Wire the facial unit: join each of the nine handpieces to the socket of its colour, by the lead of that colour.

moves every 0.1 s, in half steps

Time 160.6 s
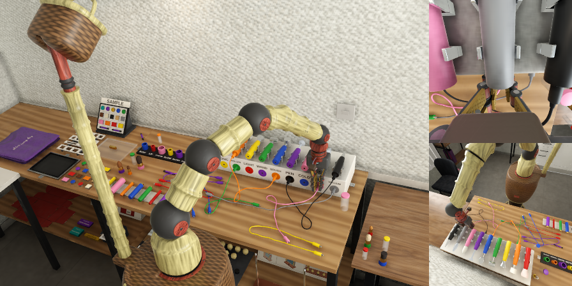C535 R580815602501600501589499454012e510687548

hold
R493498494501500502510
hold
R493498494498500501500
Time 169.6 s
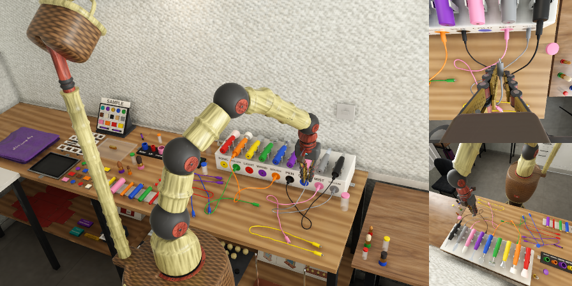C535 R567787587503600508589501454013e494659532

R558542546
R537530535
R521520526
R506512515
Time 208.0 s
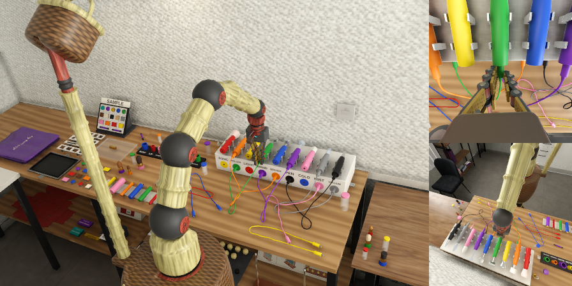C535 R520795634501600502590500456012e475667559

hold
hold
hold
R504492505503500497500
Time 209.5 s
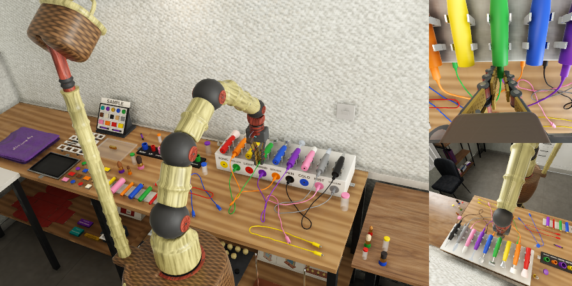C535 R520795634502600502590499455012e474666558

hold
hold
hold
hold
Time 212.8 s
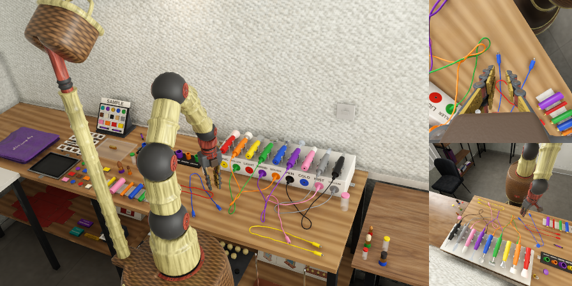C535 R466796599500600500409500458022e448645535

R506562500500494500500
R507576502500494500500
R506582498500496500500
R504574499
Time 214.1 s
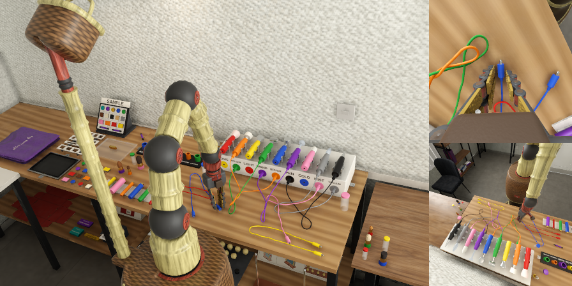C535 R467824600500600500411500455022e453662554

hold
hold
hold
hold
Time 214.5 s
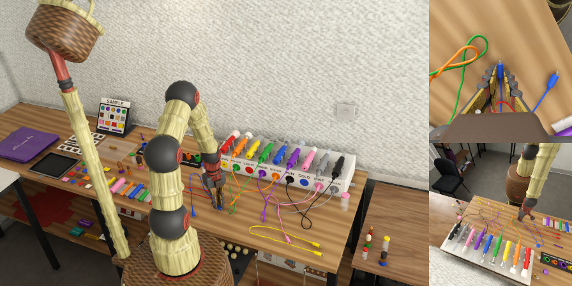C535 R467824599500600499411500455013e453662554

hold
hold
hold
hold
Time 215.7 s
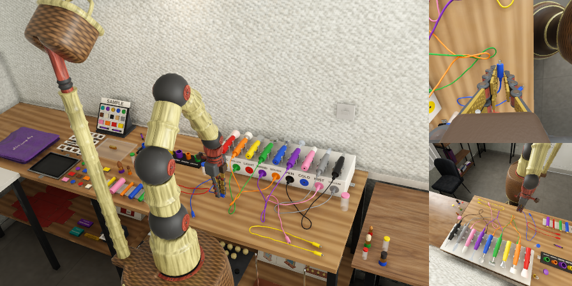C535 R473796586500600502451502413012e450644529

R559470458497420499500
R574476487497422499500
R581482510499422498500
R579484523501420497500
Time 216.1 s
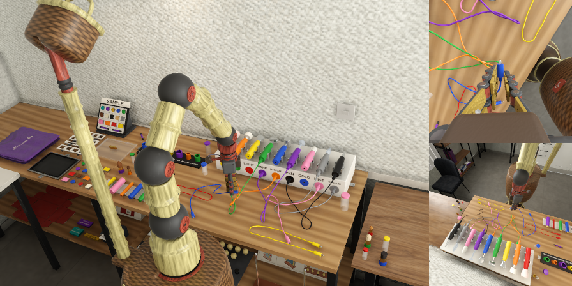C535 R487792584500600501505501400012e454642525

R577484533501420497500
R576486537501422497500
R578488541501422497500
R582488548501422497500
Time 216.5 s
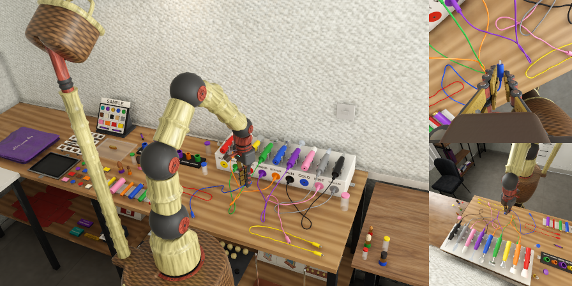C535 R504789593500600502559501419012e461645530

R589490558501422497500
R592496568503428497500
R588502578503450497500
R576510582501472497500
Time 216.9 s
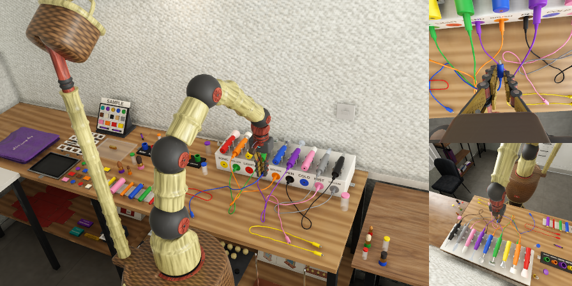C535 R523789608500600502587501451012e472653540

R561516575
R545520562
R530518544
R517514528
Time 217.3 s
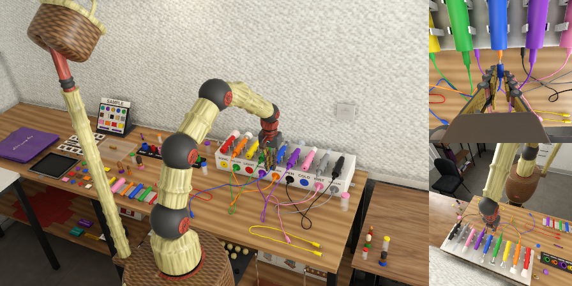C535 R532794620500600501589500454012e480662551

R507508512
hold
R497496499502500499500
R497496497
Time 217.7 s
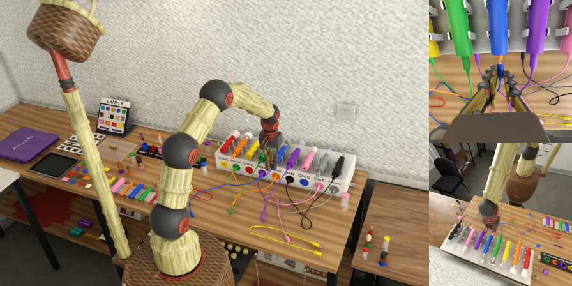C535 R532795622501600503589500454012e481664552

hold
hold
hold
R500496500
R501496504
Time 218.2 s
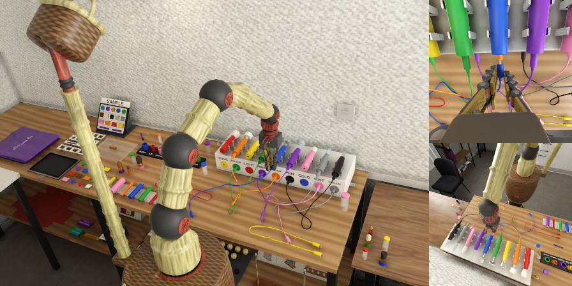C535 R532795622501600503589500454012e481664552

R503496507
R505496509
R505496509
R505496509
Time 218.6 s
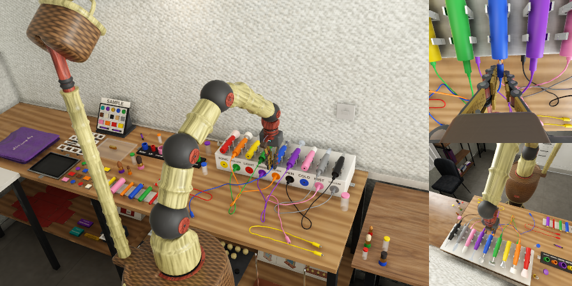C535 R533795624501600502589500454012e481665553

R503496507
R503496507502500499500
R506494510504500499500
R507492512
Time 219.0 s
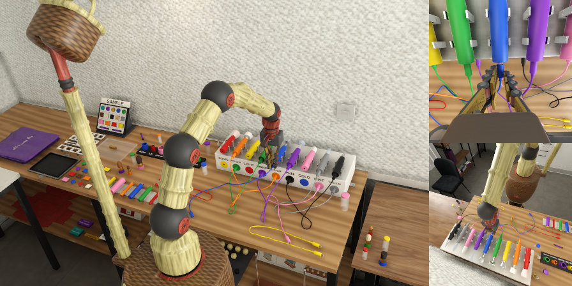C535 R534795625501600503589500454012e482666554

R508492514503500497500
R509492518505500496500
R512490519
R512490519
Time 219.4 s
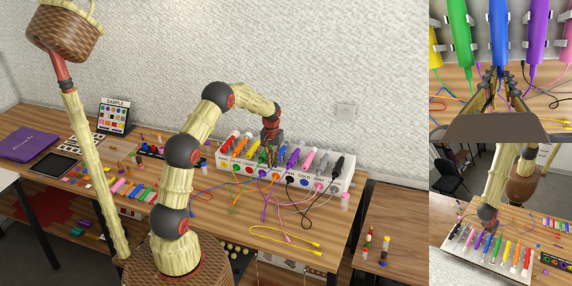C535 R534795626501600502589500454012e482667555

R512490519507500497500
hold
R509490518507500495500
R509488518
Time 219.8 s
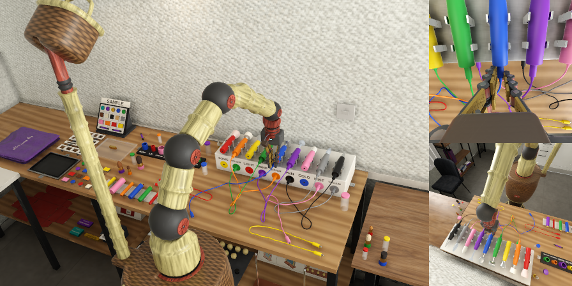C535 R535795626501600502589500454012e483668556

hold
hold
R504492505506500498500
R497496493502500499500
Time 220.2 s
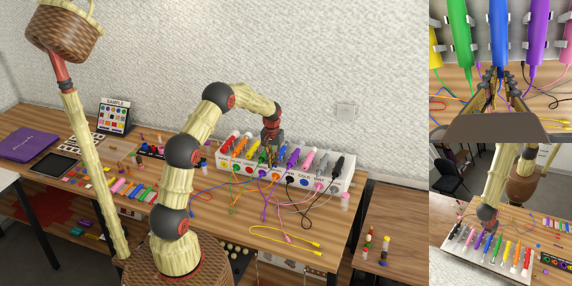C535 R535795626501600502589500454012e483668556

R496496491
hold
hold
R495496491500500500510
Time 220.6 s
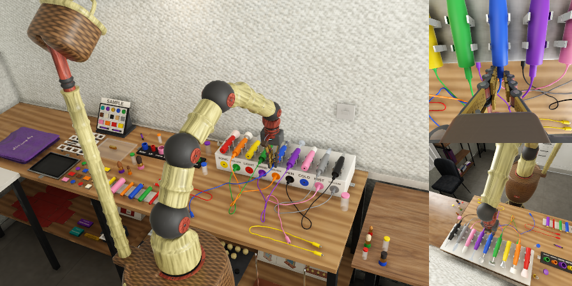C535 R535795626501600503589500454012e482666554

hold
R495496491498500501500
hold
hold
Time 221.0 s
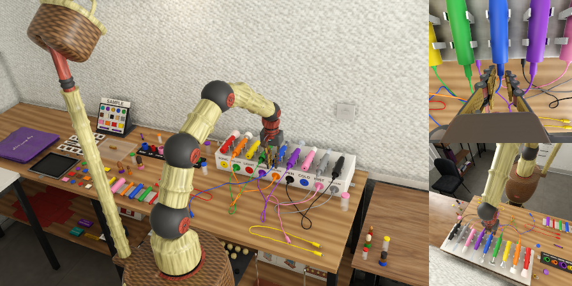C535 R534795625501600502589500454022e481666554

hold
R497490497
R488472490
R462462478500506500500
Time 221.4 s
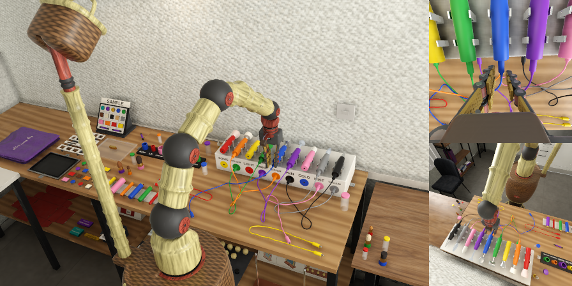C535 R532792624501600502589500454022e480664553

R424466465500514500500
R396480456500530500500
R383490457499552503500
R386494460499570503500
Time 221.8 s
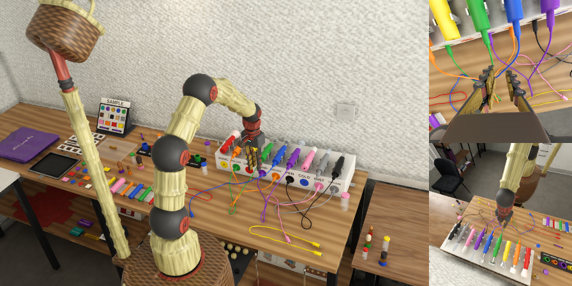C535 R510788616502600502572500431023e469654546

R396496463499576503500
R405496464499578503500
R409498464500578504500
R412496465500578504500
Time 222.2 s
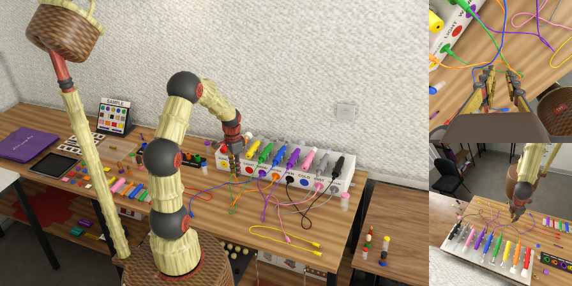C535 R490788609502600502524501403023e458648539

R414496466499580503500
R417496467499580503500
R420496469499578503500
R419496467499578503500
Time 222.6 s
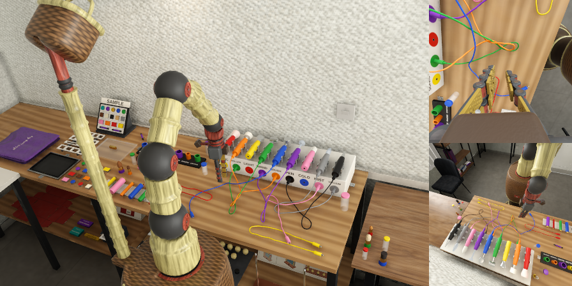C535 R472788603501600501468501405023e450644534

R414496466499578503500
R409496464501578502500
R407496463501580502500
R402502462499578503500
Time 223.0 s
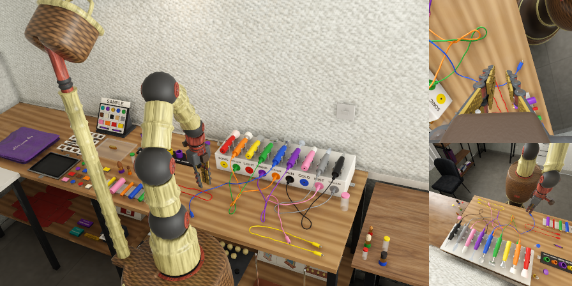C535 R453788596501600501422501438022e442641528

R398514462499572503500
R412524467499558503500
R439530474499540503500
R466524485501522502500
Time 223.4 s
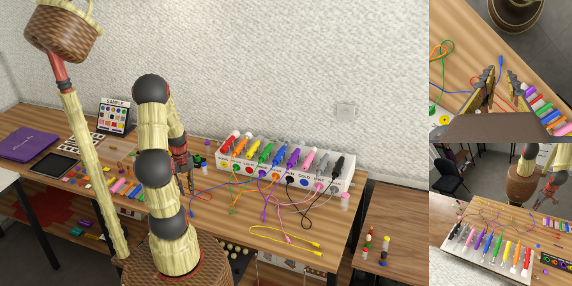C535 R436794590501600500404501471022e435641527

R488512492
R499500498501502502500
hold
hold
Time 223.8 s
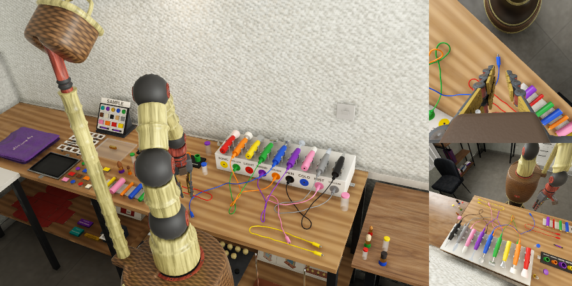C535 R436795590500600500404500472023e435642528

R500514500
R503534503500498500500
R507558506500496500500
R507574508500496500500
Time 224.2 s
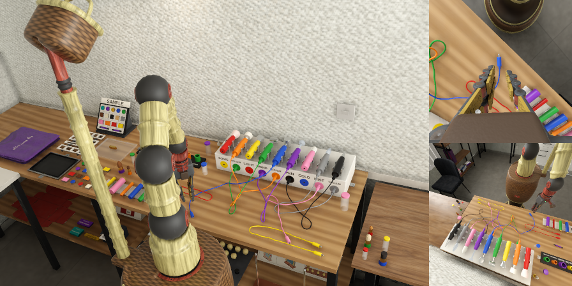C535 R436804592500600499404500471023e435646534

R506580504
R503574501
R502562499
R501550497
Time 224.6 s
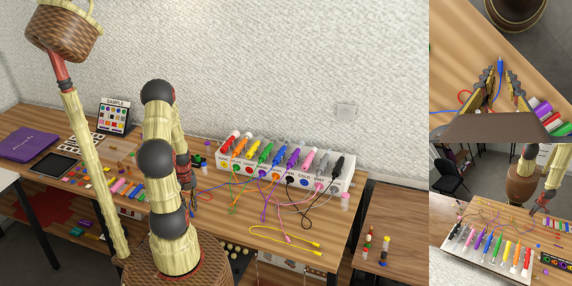C535 R437819593500600499405500470023e436655547

R501536497
R500524496
R501512497
hold
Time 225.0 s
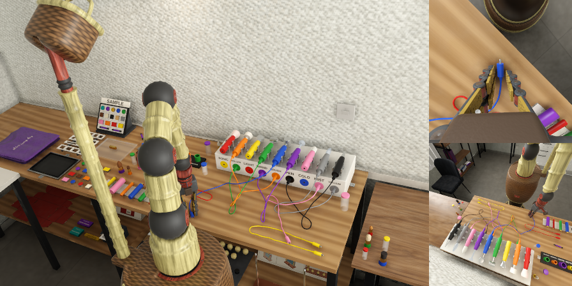C535 R437824593500600500405500470023e436660551

hold
R501496497501500502478
hold
hold
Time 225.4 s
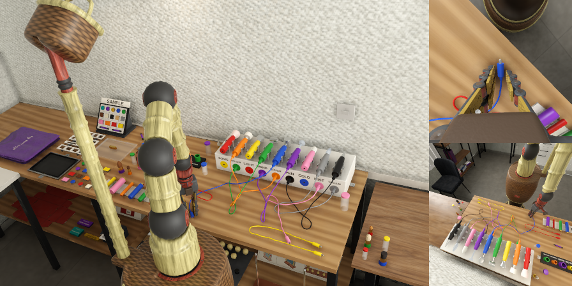C535 R437824593499600500405499470023e436660551

hold
hold
hold
hold
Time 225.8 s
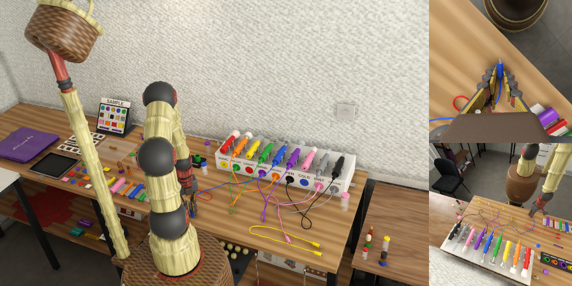C535 R437824593499600500405499470013e436660551

hold
hold
hold
R501474497
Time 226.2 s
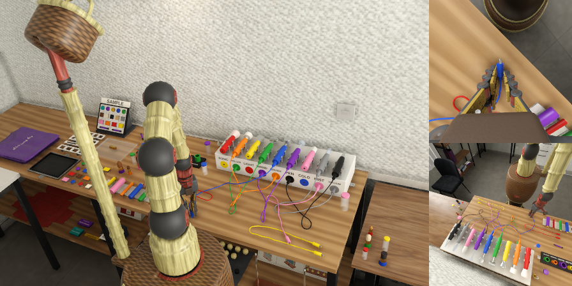C535 R437824593499600500405499470012e436660551

R502446499500498500500
R504410505500490500500
R507386506500480500500
R511370511500468500500
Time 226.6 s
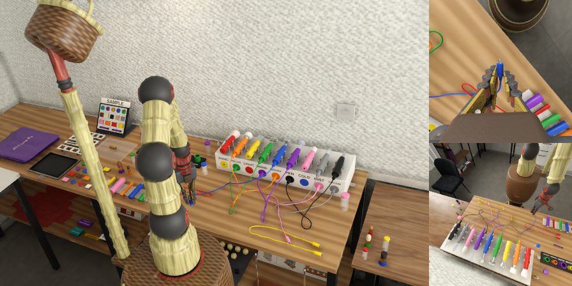C535 R438805594500600501408500461012e436649539

R516366509499458498500
R536372505497448499500
R562384495498444501500
R592412482498440501500
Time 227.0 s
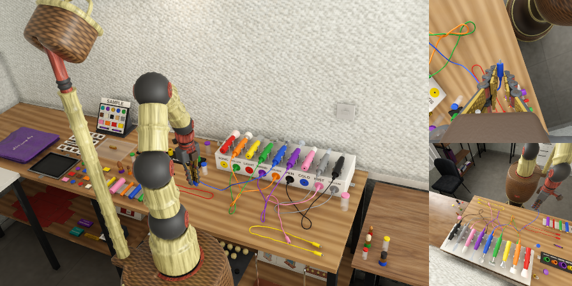C535 R447780594499600501428500430012e438638522

R613438470500436500500
R626466460499432498500
R631484456499430498500
R630498453499428496500
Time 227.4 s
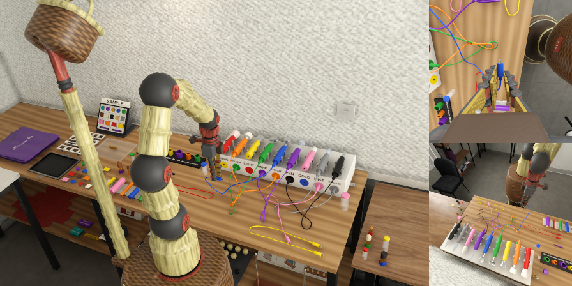C535 R473774586499600501470501405012e443635514

R630502455500426496500
R631506456500426496500
R632510460499426498500
R634520470499428498500
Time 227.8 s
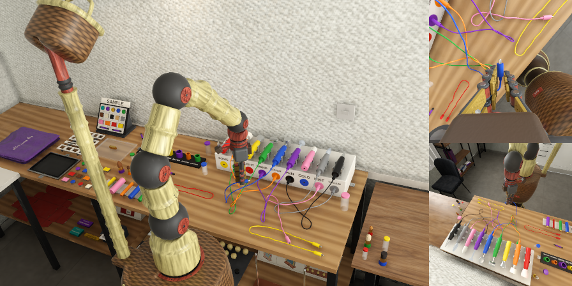C535 R500775578499600501522501402012e452636514

R634530485500430496500
R631540501500432496500
R625548514500436496500
R615560531500440496500
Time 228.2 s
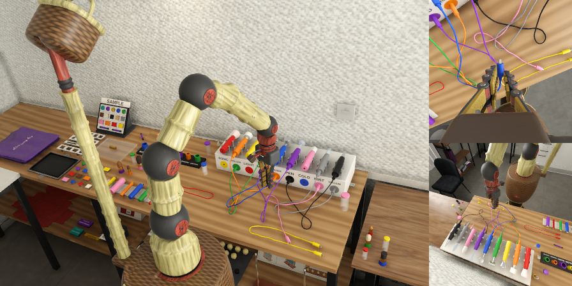C535 R526784579499600501564501423012e469644523

R607568545500444496500
R599574557501450497500
R591576564501456497500
R585574566503468497500
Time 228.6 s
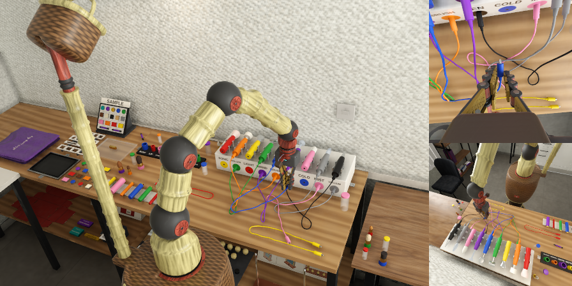C535 R547800592499600500586501449012e487659537

R577572563503482497500
R566562554503492497500
R552552547
R535538536
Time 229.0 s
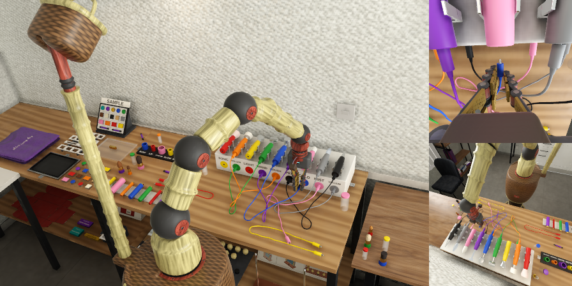C535 R560812603500600501588500453012e498675547

R519526527
R508512514
hold
R497498499
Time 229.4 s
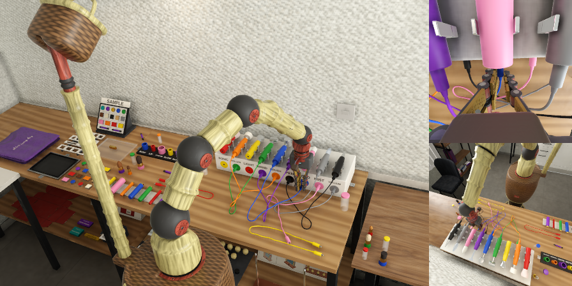C535 R562815605501600502588500453012e501679550

hold
hold
hold
hold
R496498500
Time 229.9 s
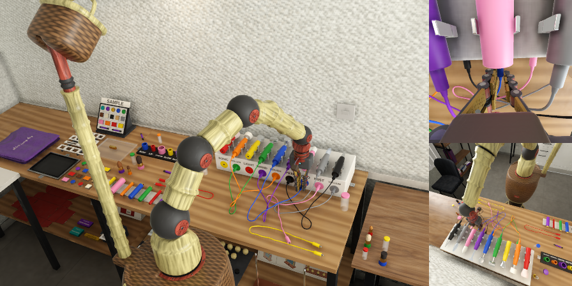C535 R562815605501600502588500453012e501679550

hold
hold
hold
R501496502
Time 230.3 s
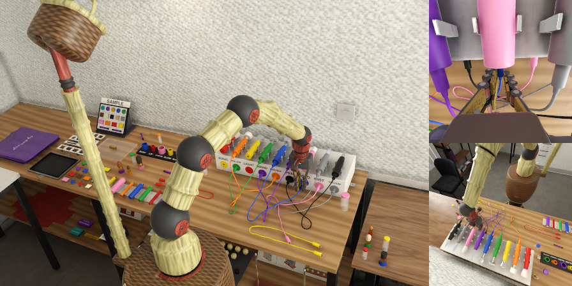C535 R562815606501600502588500453012e501679550

R502496506
R503498507
R504498509
R504496509
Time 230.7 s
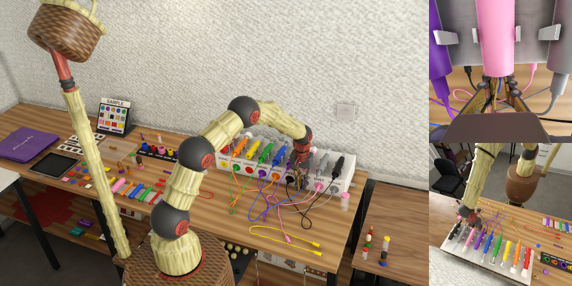C535 R563815607501600502588500453012e501681551

R501494508
R501494508
R504494509502500499500
R504494511503500497500
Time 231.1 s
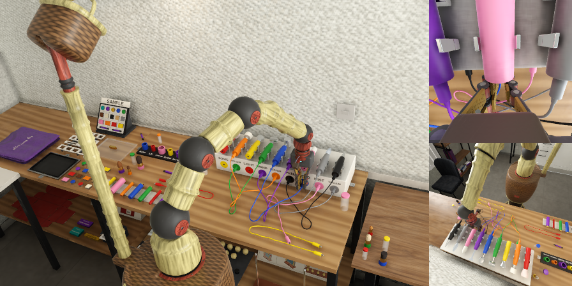C535 R564815609500600501588500453012e502682552

R505492513
R506492517
R509490518506500498500
R510490520
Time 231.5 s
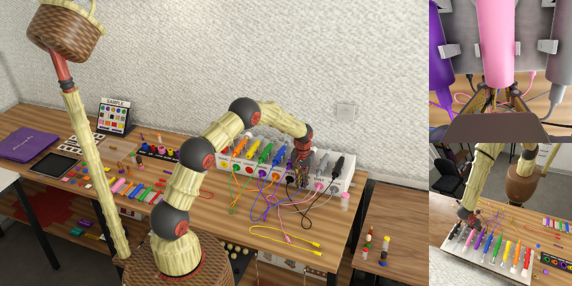C535 R564815610501600502588500453012e502683553

R510488520
hold
R510488520507500495500
hold
hold
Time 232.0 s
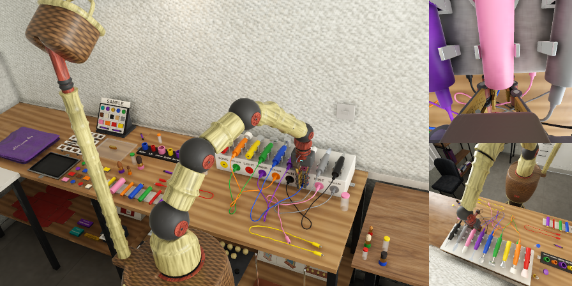C535 R565815610500600502588501453012e503684553

hold
R500492506503500497500
R495494493501500497500
R493494492
R493494492500500500500
